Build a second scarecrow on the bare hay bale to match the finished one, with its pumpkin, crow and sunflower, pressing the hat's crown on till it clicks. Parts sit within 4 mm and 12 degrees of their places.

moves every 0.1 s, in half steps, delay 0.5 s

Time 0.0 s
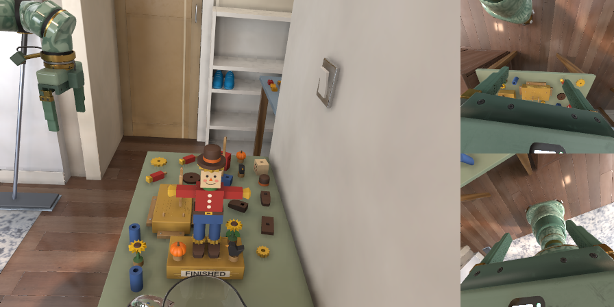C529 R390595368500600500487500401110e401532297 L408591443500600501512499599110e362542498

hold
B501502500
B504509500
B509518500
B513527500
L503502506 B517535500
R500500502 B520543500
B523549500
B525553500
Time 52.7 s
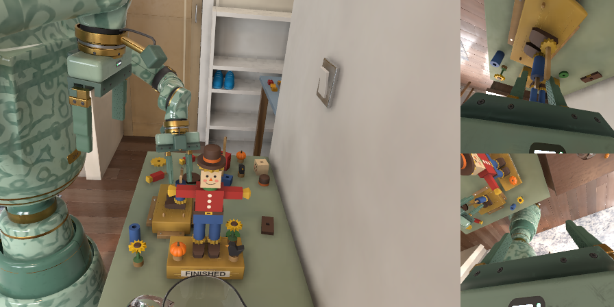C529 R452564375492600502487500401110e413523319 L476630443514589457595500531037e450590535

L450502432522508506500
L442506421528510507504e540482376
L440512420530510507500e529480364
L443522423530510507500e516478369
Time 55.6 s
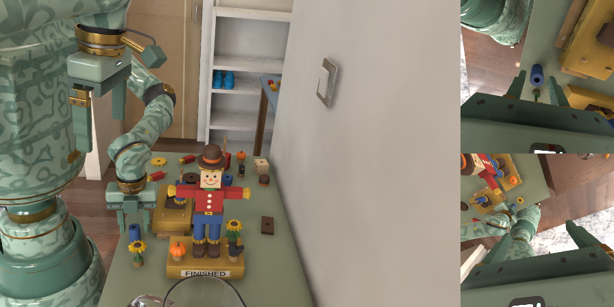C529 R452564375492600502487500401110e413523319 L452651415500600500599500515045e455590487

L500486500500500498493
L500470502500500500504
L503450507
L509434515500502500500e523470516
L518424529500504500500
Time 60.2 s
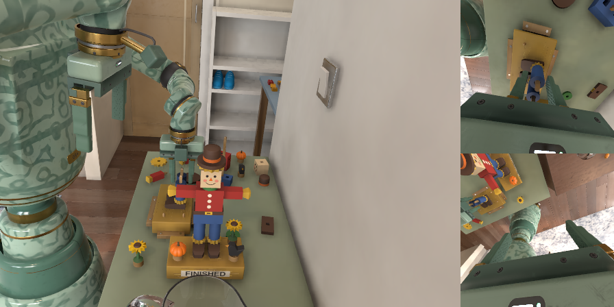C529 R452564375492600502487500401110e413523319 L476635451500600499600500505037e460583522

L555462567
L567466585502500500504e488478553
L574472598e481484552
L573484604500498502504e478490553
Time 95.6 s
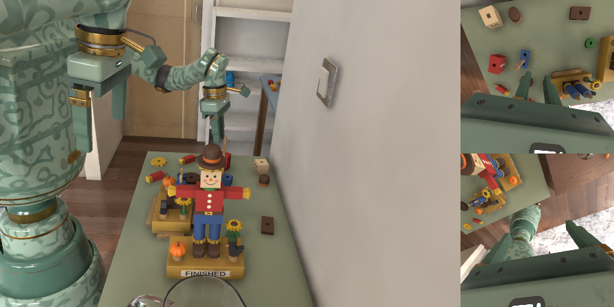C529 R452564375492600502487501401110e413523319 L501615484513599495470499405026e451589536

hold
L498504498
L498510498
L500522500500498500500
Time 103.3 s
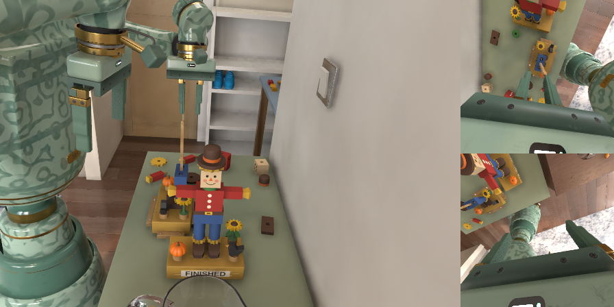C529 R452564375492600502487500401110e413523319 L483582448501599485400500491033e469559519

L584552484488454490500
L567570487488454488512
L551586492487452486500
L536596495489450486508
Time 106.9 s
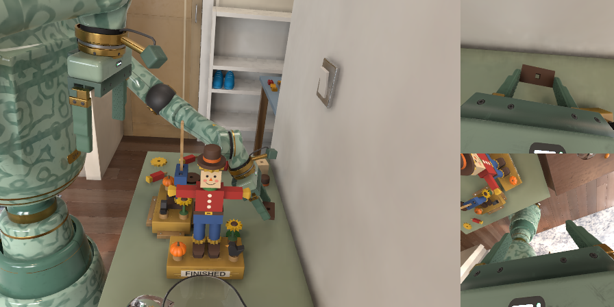C529 R452564375492600502487501401110e413523319 L536644441554584494490500401065e455592494

L475376531502494502500e512482486
L475376531500494500500e513480473
L471380530500494500500
L467386529500494502500e522462477
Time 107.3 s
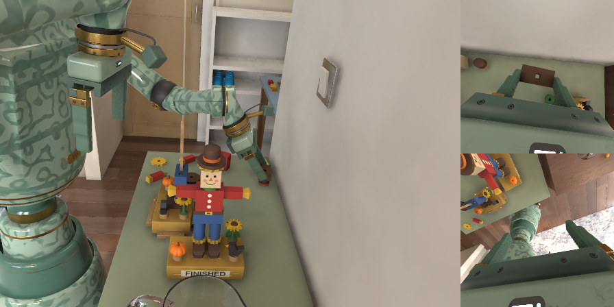C529 R452564375492600502487501401110e413523319 L530617448555584496493499400065e456592502

L466402523502496500500e545422544
L463422519502496500500e553386598
L459450520e538388594
L462472513499498504500e519418568
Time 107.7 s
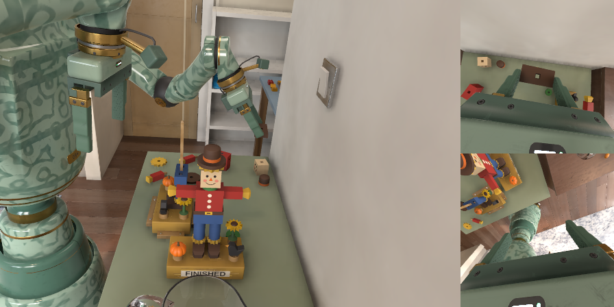C529 R452564375492600502487500401110e413523319 L524587455555584498497499400065e459587499

L471488506e508448541
L480496502500498502500e503468524
L473504497e502468522
L454512493e502456530
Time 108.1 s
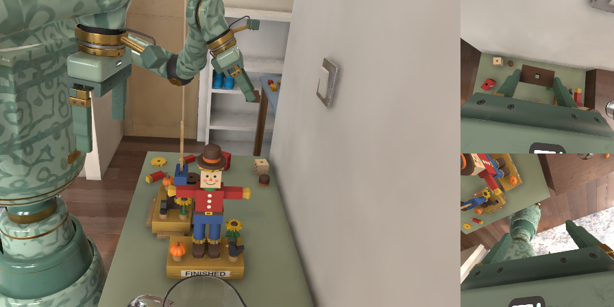C529 R452564376492600502487500401110e413523319 L516569460556583500500500400065e468568513

L431524479500498502500e503440526
L411540462500496502500e506432501
L408550456500496502500e508448476
L418550455
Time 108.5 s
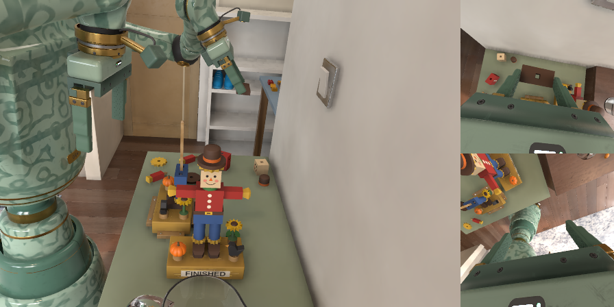C529 R452564375492600502487501401110e413523319 L511568460555583501502500400065e469561519

L438540463498498502500
L458526473
L477512486
L491504496
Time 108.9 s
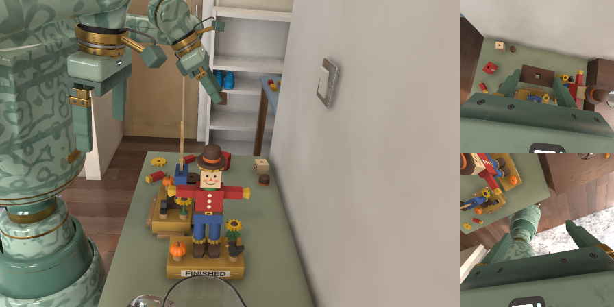C529 R452564375492600502487500401110e413523319 L493576453555583503504501400065e470546521

hold
hold
L498498500
L486498501
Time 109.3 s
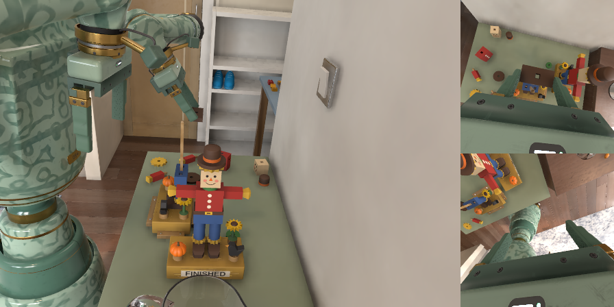C529 R452564375492600502487500401110e413523319 L484582447555584503505500400065e471545515

L472500501
L468502502
L470504504
L480510502
L492514500
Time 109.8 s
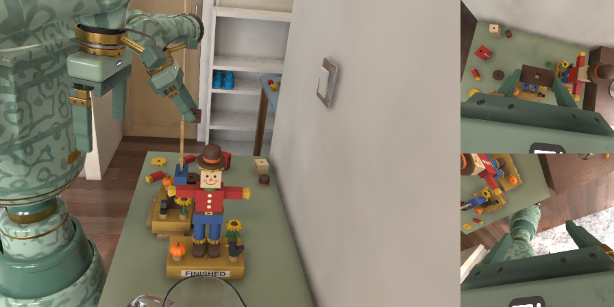C529 R452564375492600502487500401110e413523319 L483583447555584502505500400065e472545514

L498518500
L498522500e500526500
L500538500e500542500
L500556500e498556500
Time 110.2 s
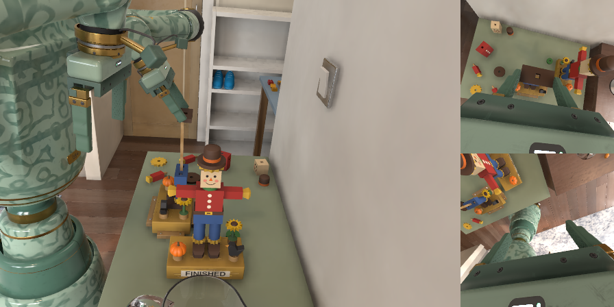C529 R452564375492600502487500401110e413523319 L477583447555584502505500400065e472541513

L498570500e494568501
L498576500e491576504
L498578500e485580505
L500578500
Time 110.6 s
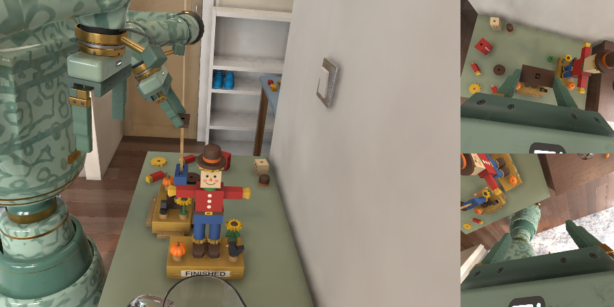C529 R452564375492600502487500401110e413523319 L476587447555584503505500400065e472544513

L500572498
L498562500
L498540500
L498522500
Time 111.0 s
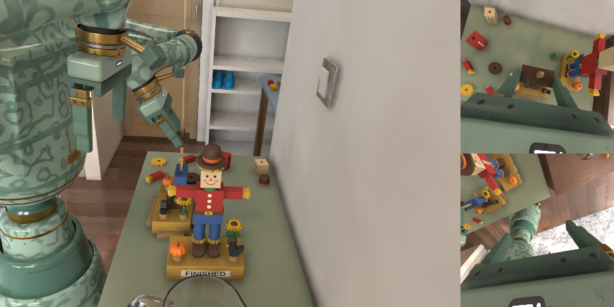C529 R452564375492600502487500401110e413523319 L476602447555584503505500400065e470558513

hold
L498502500
hold
hold
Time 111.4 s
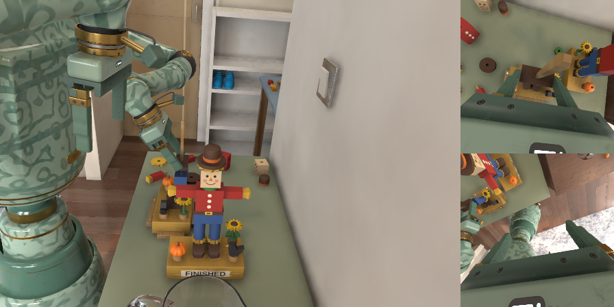C529 R452564375492600502487500401110e413523319 L476618447555584503505501400065e466573514

L500498500500500500511
hold
hold
hold
hold
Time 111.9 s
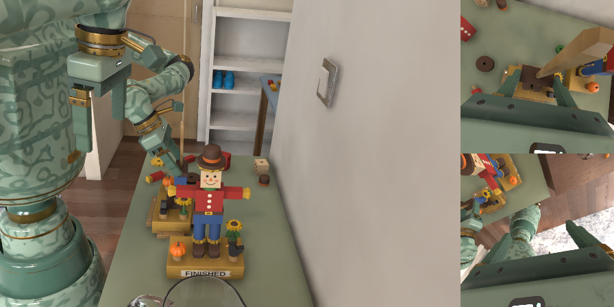C529 R452564375492600502487500401110e413523319 L476621447555584503505500400065e465575514

hold
L498498500
L490488502
L482474501
L474462505500498500500
L470456514
L474464523500494502500
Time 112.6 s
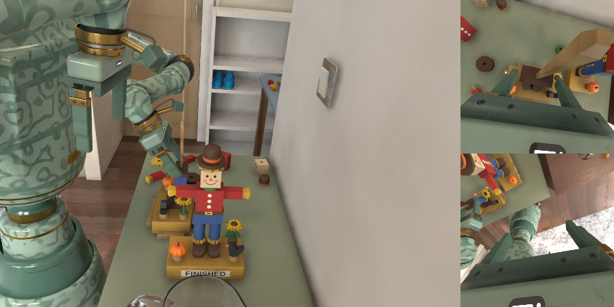C529 R452564375492600502487500401110e413523319 L476621447555584503505500400076e465575514

L481478530500490502500
L491490526500492502500e502484512
L498498523500494502500
L502504534500488502500
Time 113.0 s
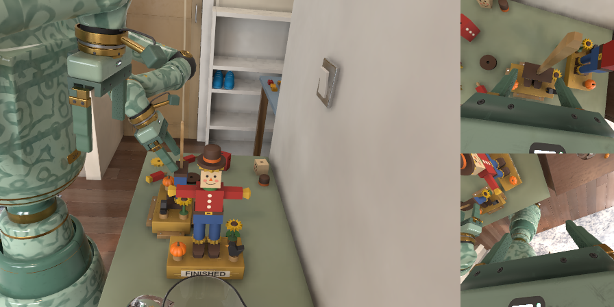C529 R452564375492600502487500401110e413523319 L472615448555584503505500400076e468568513

L510510551500482502500
L521518567499474504500
L531526578499464506500e479512569
L538534584497456507500e471518571
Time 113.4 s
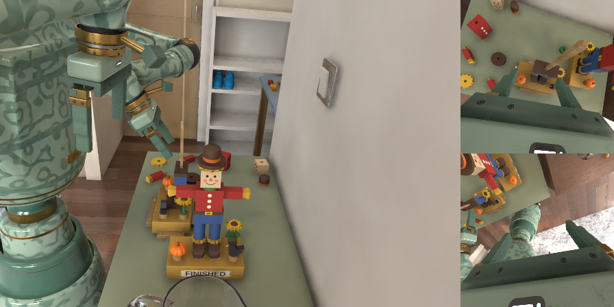C529 R452564375492600502487500401110e413523319 L469611453554584506511500401076e469563516

L545538587497450507500e468516569
L547540589497448507500e469514561
L549540586497448505500
L551542586495448505500
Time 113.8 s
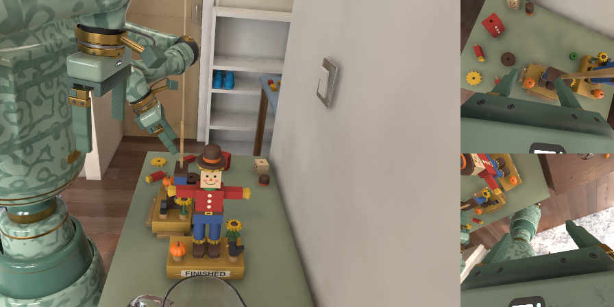C529 R452564375492600502487501401110e413523319 L471613463551585512523500403076e468563524

L550542582495450505500
L548540572494458503500
L544534561496466501500
L531526543498478500500
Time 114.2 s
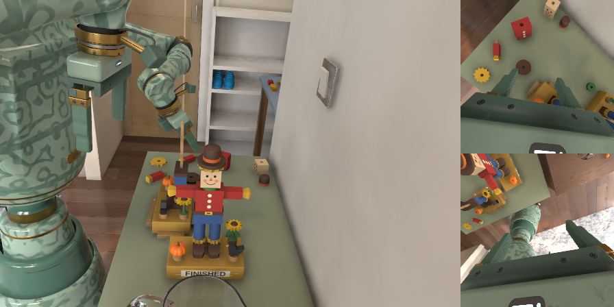C529 R452564375492600502487501401110e413523319 L481621482539588527557500418076e461567539

L517516523498488500500
L510510512498494500500
L510510512500496500500
L520522521500492500500
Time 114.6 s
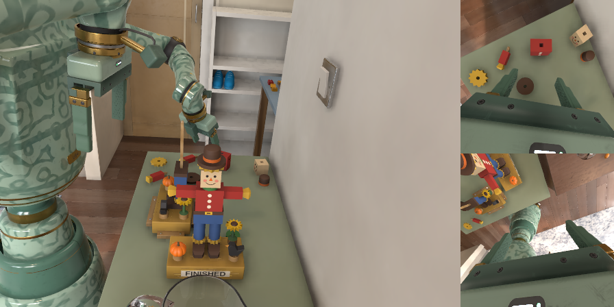C529 R452564375492600502487501401110e413523319 L492631500524591535583500444076e455569548

L526534528498490500500
L521536525
L514530518500498498500
L505516507
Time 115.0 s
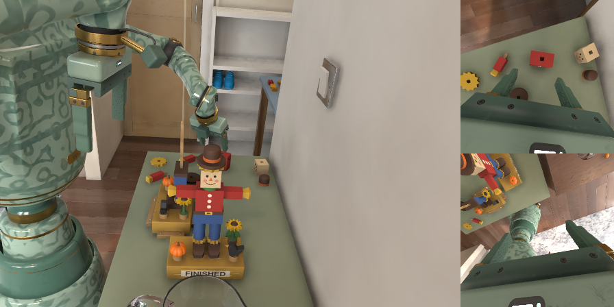C529 R452564375492600502487500401110e413523319 L497635507518591536589500455076e454570549

L500504502
hold
hold
L498502500500498500500
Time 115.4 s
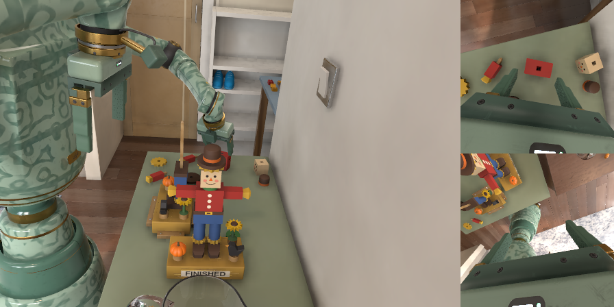C529 R452564375492600502487500401110e413523319 L501642512516592537591501460076e453573549

L498508502
L501516506
L504520509500498500500
L502520510
L501514506500500500477
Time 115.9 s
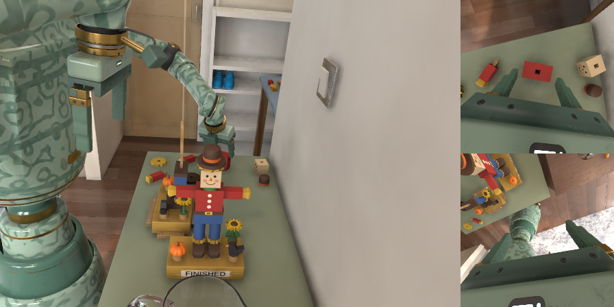C529 R452564375492600502487500401110e413523319 L502644514516591537592500460076e452574549

hold
hold
hold
L500498500500500498493
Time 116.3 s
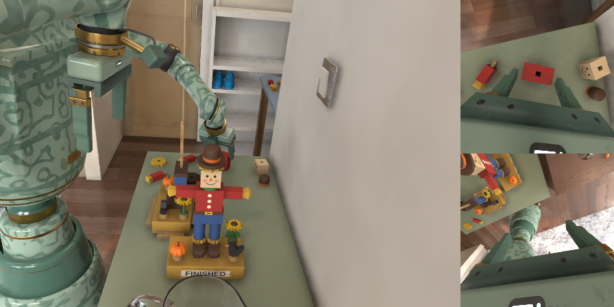C529 R452564375492600502487500401110e413523319 L503648515515591537592500462076e452576548

L500488500500502498500
L498472500
L495452495500504500500
L489438486500508502500
L478436470500514502500
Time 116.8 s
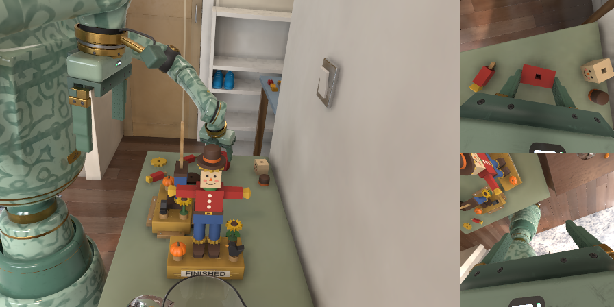C529 R452564375492600502487500401110e413523319 L503649516515591538592500462059e452576548

L469436455500520500500
L463428444502528500500
L459422436502534500500
L457420433500538502500
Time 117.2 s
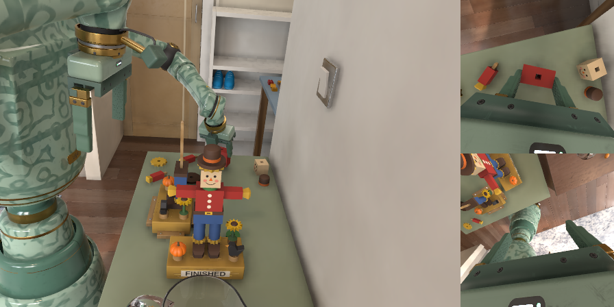C529 R452564375492600502487500401110e413523319 L502643515517591537592499460059e451573550

L459422433500540502500
L464432442500538500500
L471446453500532500500
L480464467500522502500
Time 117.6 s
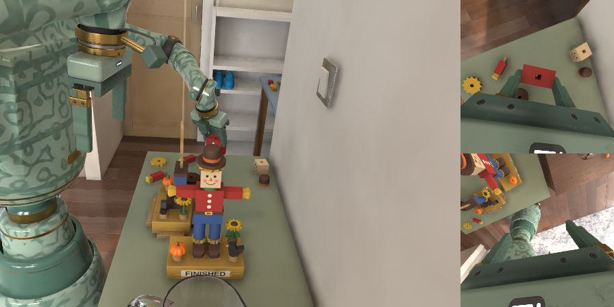C529 R452564375492600502487500401110e413523319 L496629506523591534584499446059e453568551

L488478478500512502500
L493484485500508500500
L493484485500508500500
L487472476500516500500
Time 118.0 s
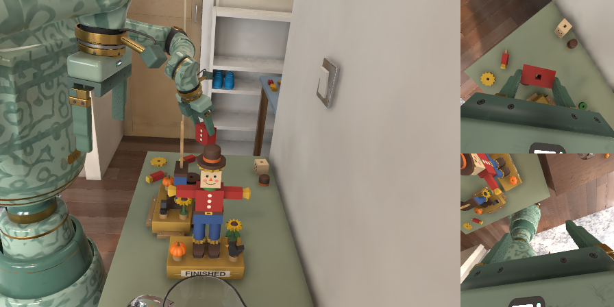C529 R452564375492600502487500401110e413523319 L488612492531591526565499424059e458560548

L479456463500524500500
L468440447500532500500
L459428436502540500500
L457422433502540500500
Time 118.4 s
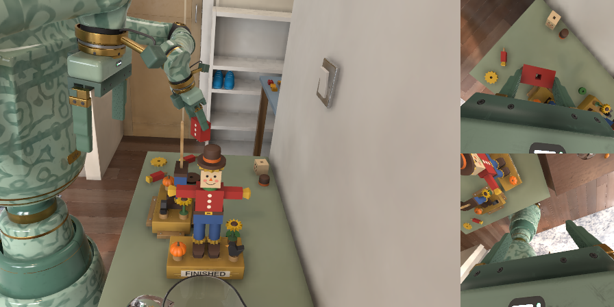C529 R452564375492600502487500401110e413523319 L485606486534591522555500416059e460556545

L454420431500536500500e522444443
L457426435498532500500e516448444
L463436444500524500500
L474452460500516500500
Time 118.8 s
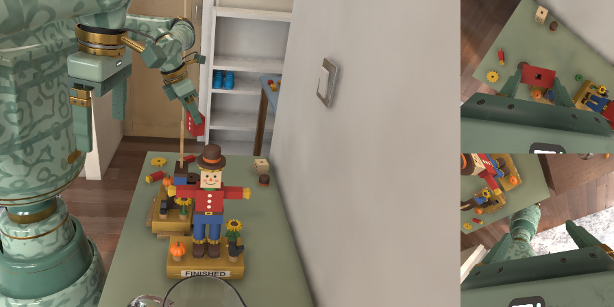C529 R452564375492600501487500401110e413523319 L480597478537591516540500408059e463550541

L483470477
L492486489498504502500
hold
L500500500500500500500
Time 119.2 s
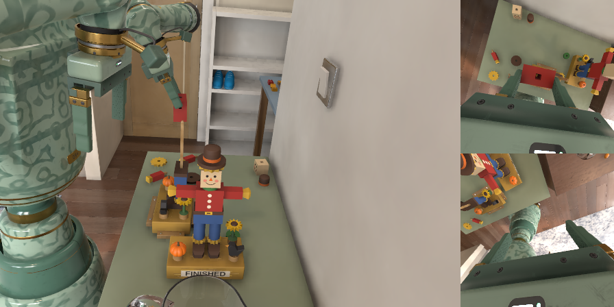C529 R452564375492600501487500401110e413523319 L471580463541591505513500401059e468538529

hold
L500498500
L507498493
L517500481
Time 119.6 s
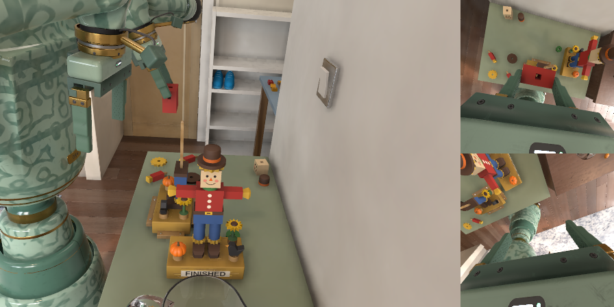C529 R452564375492600502487500401110e413523319 L467573457540591502505500400059e468530523

L528502466
L533502461500498498500
L530504466
L521506474
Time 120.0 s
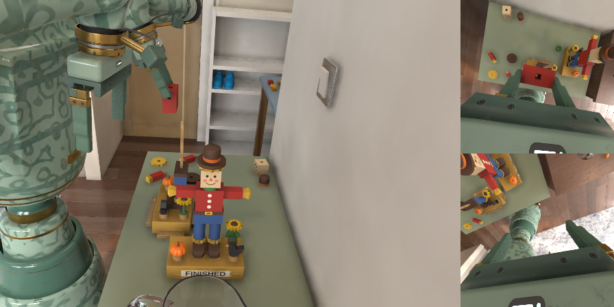C529 R452564375492600502487500401110e413523319 L467573457540591502505500400059e469531523

L512510486e505524483
L505512493e503520493
L502514500e502518500
L498518500
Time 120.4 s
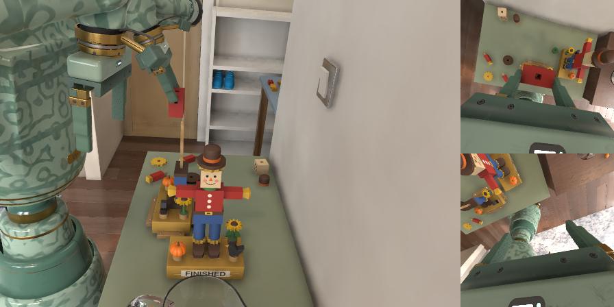C529 R452564375492600502487500401110e413523319 L473574451540591503506500400059e470532518

L498534500
L498548500
L498564500
L500574500
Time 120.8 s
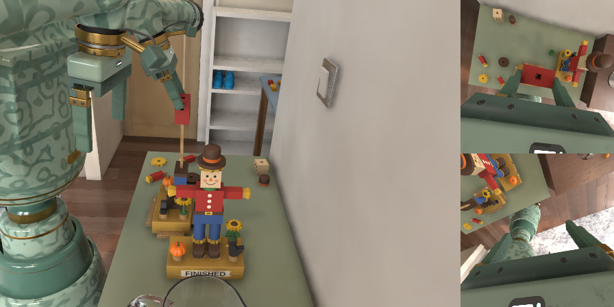C529 R452564375492600502487500401110e413523319 L476576447541591502506500400059e471538514

L500576500e493580503
L498576500e489580504
L498568500
L498558500
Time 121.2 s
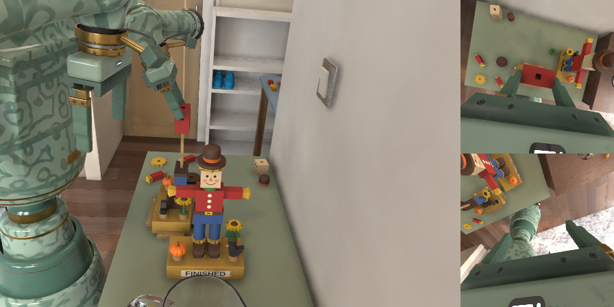C529 R452564375492600502487500401110e413523319 L476584447541591502506500400059e471543514

L500538500
L500520500
hold
L498502500
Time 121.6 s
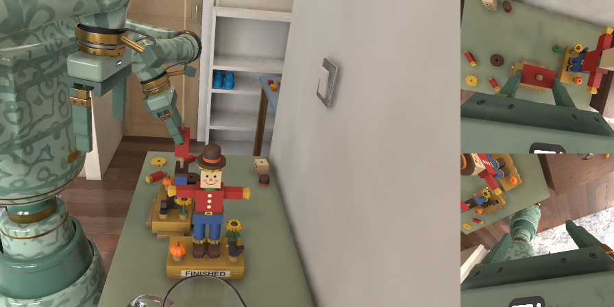C529 R452564375492600502487500401110e413523319 L476601447541591503506500400059e470559515

hold
hold
L500498502
L500498502500500500510
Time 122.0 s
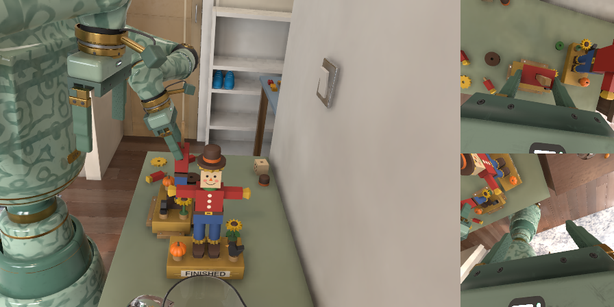C529 R452564375492600502487500401110e413523319 L476610447541591503506500400059e468567515

hold
hold
hold
L498498500
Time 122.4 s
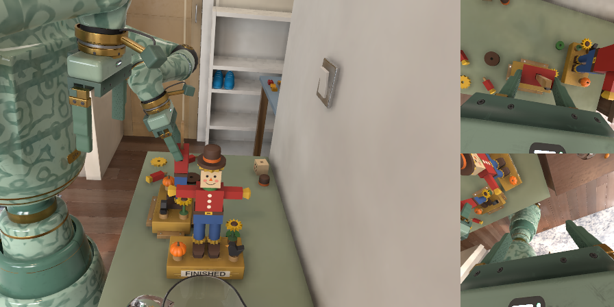C529 R452564375492600502487500401110e413523319 L476610447541591503506500400059e468568515

L494488501
L488474500
L484460501
L484450503
L498452509e507460505
L515458513500496502497e503474514
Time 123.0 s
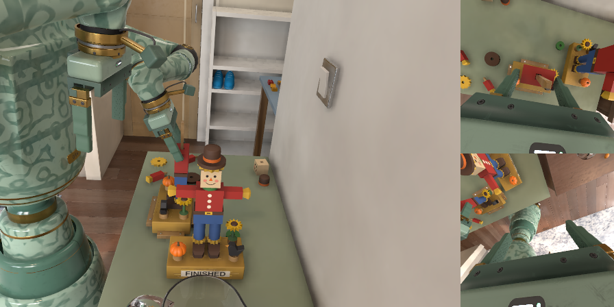C529 R452564375492600502487500401110e413523319 L476610447541591503506500400069e468566515

L539466523500494502500e499484525
L557470530500492502496
L571476541499490504500
L579482552499486506496
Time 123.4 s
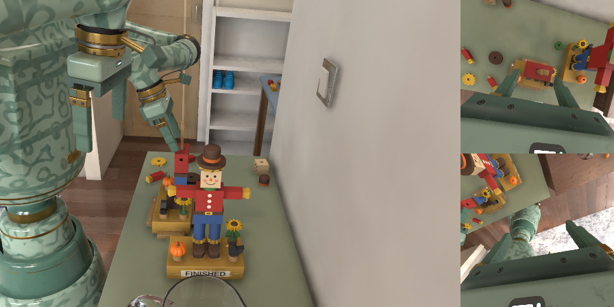C529 R452564375492600502487500401110e413523319 L473601447541591502506500400069e470557515

L578496567499484506500
L573510576499484504494e479530551
L565528583497482507500e473542552
L554544590497480507494
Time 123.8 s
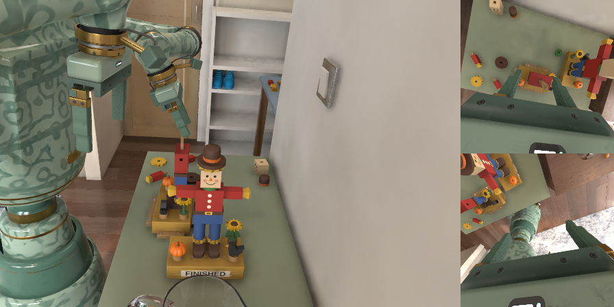C529 R452564375492600502487500401110e413523319 L481594452540592504510500400062e470554520

L540560594497478507500
L526570595498476509494
L509574592498476509500
L492578587495478507500
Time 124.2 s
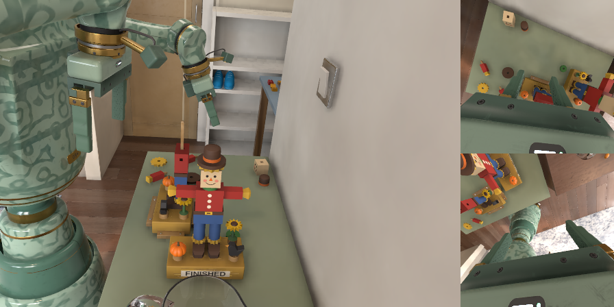C529 R452564375492600502487501401110e413523319 L498593466534594507521500402052e467558531

L470580579495478507500
L451580573495480507500
L430578562495480507500
L416576553495480507497
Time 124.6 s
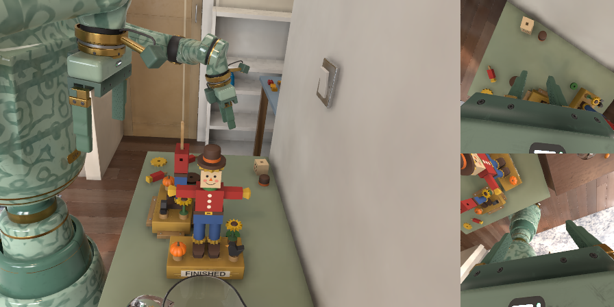C529 R452564375492600502487501401110e413523319 L507606486526596510537500407040e459567542

L411574547495482507500
L411574544495484507500
L422574537497486505500
L439568530499490504500
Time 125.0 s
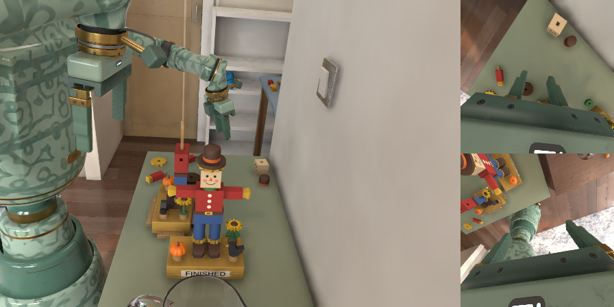C529 R452564375492600502487501401110e413523319 L502624504518598511552499414040e447573555

L463550519498494502500
L484532511
L495516505
L498506500
